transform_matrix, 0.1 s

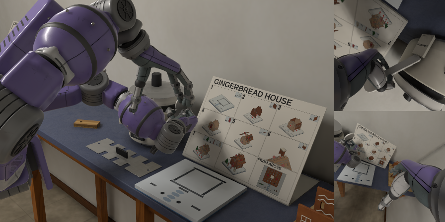R 406 -264 372, 0 0 -100, 100 0 0, 96, tips 15 -12 123, 21 106 124, 4 106 125, -13 107 122. L 668 125 169, 18 94 28, -92 6 38, 10, tips 17 -29 106, 17 -64 109, 6 -45 63, -10 -43 56. Base. Camera 49 -990 678, 43 82 -37, 89 -46 1
right matrix: -0.001 1.000 0.000 0.406 1.000 0.001 0.000 -0.264 0.000 0.000 -1.000 0.372; gripper: 0.096; thumb: 0.015 -0.012 0.123; index: 0.021 0.106 0.124; middle: 0.004 0.106 0.125; ring: -0.013 0.107 0.122
left matrix: -0.344 -0.921 0.183 0.668 0.330 0.063 0.942 0.125 -0.879 0.384 0.282 0.169; gripper: 0.010; thumb: 0.017 -0.029 0.106; index: 0.017 -0.064 0.109; middle: 0.006 -0.045 0.063; ring: -0.010 -0.043 0.056
base: 0.000 0.000 0.000

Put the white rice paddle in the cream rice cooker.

left matrix: -0.361 -0.914 0.187 0.669 0.272 0.089 0.958 0.128 -0.892 0.396 0.217 0.168; gripper: 0.000; thumb: 0.017 -0.035 0.103; index: 0.019 -0.056 0.105
